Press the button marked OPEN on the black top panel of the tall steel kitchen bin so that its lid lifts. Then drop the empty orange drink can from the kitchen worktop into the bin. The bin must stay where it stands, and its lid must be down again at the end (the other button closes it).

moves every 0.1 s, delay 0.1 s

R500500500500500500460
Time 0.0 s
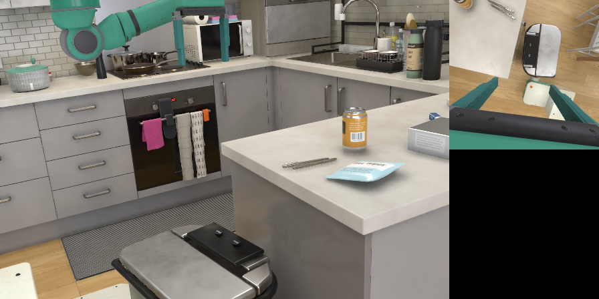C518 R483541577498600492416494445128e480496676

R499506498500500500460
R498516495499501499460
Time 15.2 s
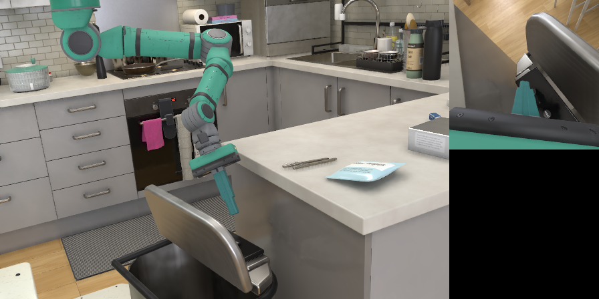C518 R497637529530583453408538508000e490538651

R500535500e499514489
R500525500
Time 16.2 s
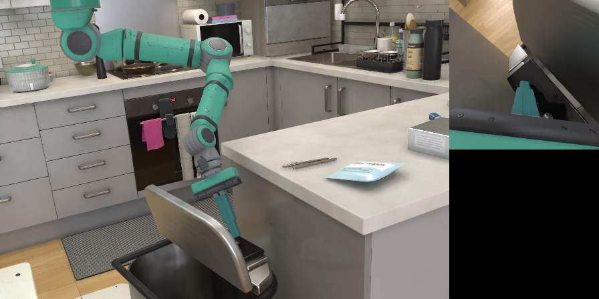C518 R497651529530583453409540511000e489545646

R500500501
hold
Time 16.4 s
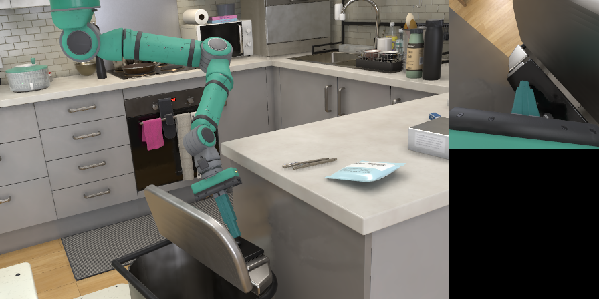C518 R497651529530583453409540511000e489545646

hold
R500503500
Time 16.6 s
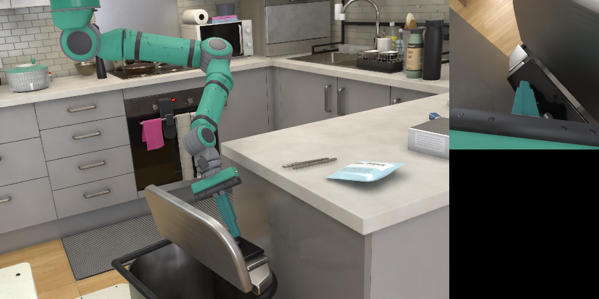C518 R497651529530583453409540511000e489545646

R501506499
R501507499
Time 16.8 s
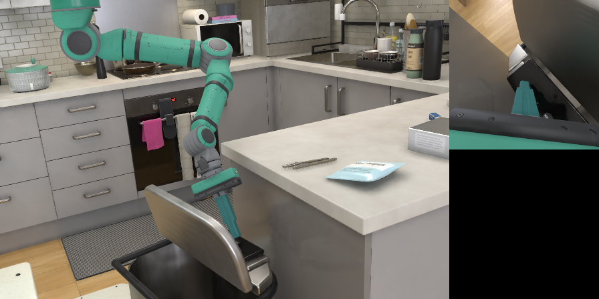C518 R497652529530583453409540511000e489545646

R500506500
R498504499
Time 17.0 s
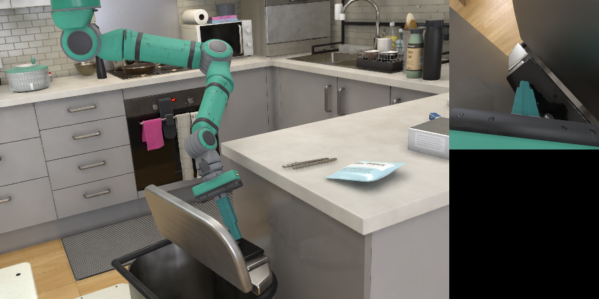C518 R497654529530583453409539511000e489546646

R500503501
R501501501
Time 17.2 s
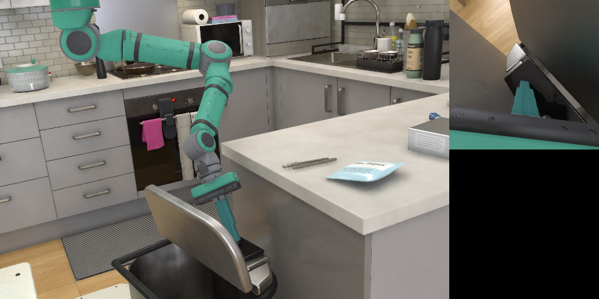C518 R497655529530583453409540511000e488547645

R502500502
R502500501
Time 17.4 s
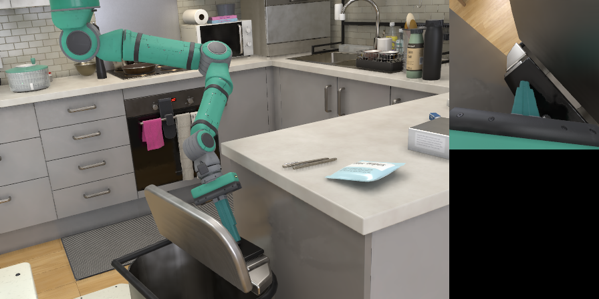C518 R497655529530583453409540511000e488547646

hold
hold
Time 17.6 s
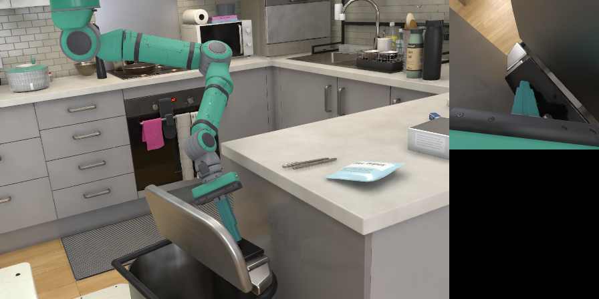C518 R497655529530583453409540511000e488547646

R499500499
hold
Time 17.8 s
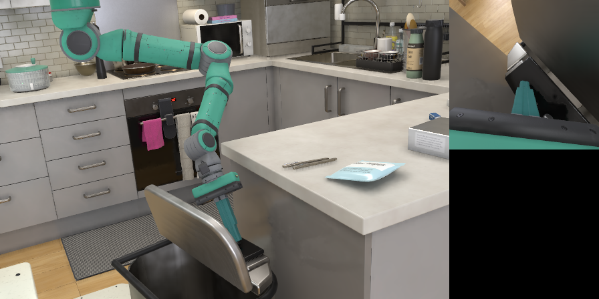C518 R497655529530583453409540511000e489547646

hold
hold
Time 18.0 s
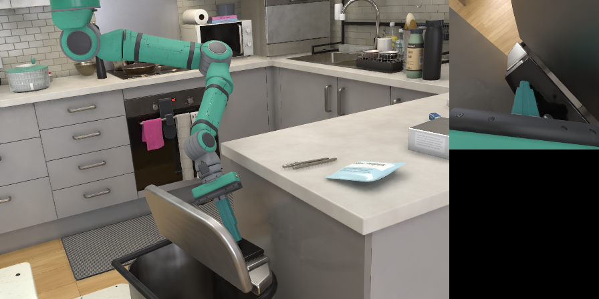C518 R497655529530583453409540511000e489547646

R500501500
hold
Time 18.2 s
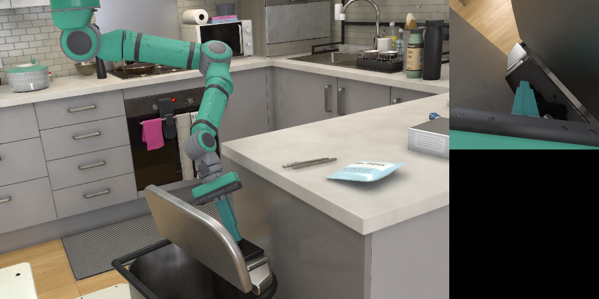C518 R497655529530583453409540511000e489547646

hold
hold
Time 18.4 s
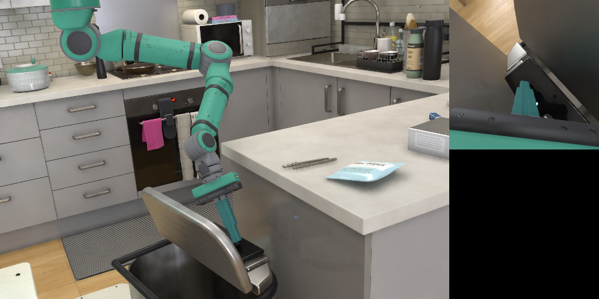C518 R497655529530583453409540511000e489547646

hold
R500500500
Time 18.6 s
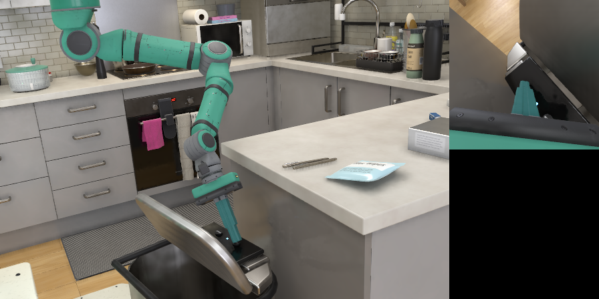C518 R497655529530583453409540511000e489547646

R500497500
R499492500
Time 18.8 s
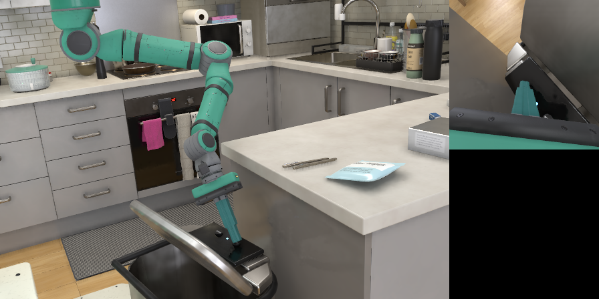C518 R497655529530583453409540511000e489547646

R499481501
R499470502500500500540
